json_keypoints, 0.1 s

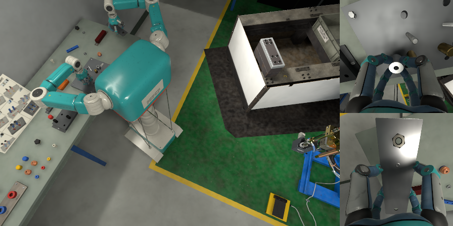R 497 -300 140, -1 0 -100, 72 70 -1, 53, tips 0 -35 123, 34 0 122, 0 32 122, -31 0 122. L 401 148 63, 0 -1 -100, 70 -71 0, 24, tips 0 18 122, 19 0 121, 0 -19 122, -19 0 121. Base. Camera -574 390 1298, 25 -31 -92, -79 -62 -1
{"right": {"points": [498.6, -299.7, 260.4, 471.0, -325.2, 140.7, 523.5, -274.0, 140.1], "thumb": [0.0, -34.6, 122.5], "index": [33.6, 0.0, 122.1], "middle": [0.0, 32.1, 122.5], "ring": [-31.2, 0.0, 122.3]}, "left": {"points": [401.6, 149.0, 182.9, 416.6, 132.7, 62.9, 385.9, 164.0, 62.9], "thumb": [0.0, 18.0, 121.8], "index": [18.6, 0.0, 121.1], "middle": [0.0, -19.2, 121.5], "ring": [-18.8, 0.0, 121.0]}, "base": [0.0, 0.0, 0.000]}

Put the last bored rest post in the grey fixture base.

{"right": {"points": [498.5, -299.8, 260.8, 476.5, -319.8, 141.0, 517.9, -279.5, 140.6], "thumb": [0.0, -29.3, 121.5], "index": [27.6, -3.0, 121.1], "middle": [3.0, 29.2, 121.7], "ring": [-29.5, -3.0, 122.1]}, "left": {"points": [401.7, 149.7, 178.5, 411.6, 138.6, 58.5, 391.2, 159.4, 58.5], "thumb": [0.0, 7.1, 116.7], "index": [4.6, 1.0, 114.2], "middle": [0.0, -3.3, 113.5], "ring": [-4.8, 1.0, 114.0]}}
